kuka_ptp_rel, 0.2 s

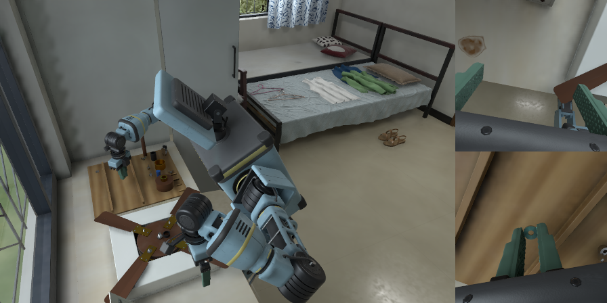R joints 102 70 -81 107 83 -86 -100, 467 -398 64, 0 0 -100, -69 -72 0, 16. L joints 145 83 -83 124 -66 116 -133, 333 400 306, 0 0 -100, 0 -100 0, 110. Torso joints 394. Base. Camera 479 947 1089, -32 -75 -58, -92 39 0

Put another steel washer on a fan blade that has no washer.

R: PTP_REL {A1 0.36, A2 -4.96, A3 1.20, A4 4.61, A5 -0.55, A6 -2.81, A7 9.27}
R: GRIP(7.8)
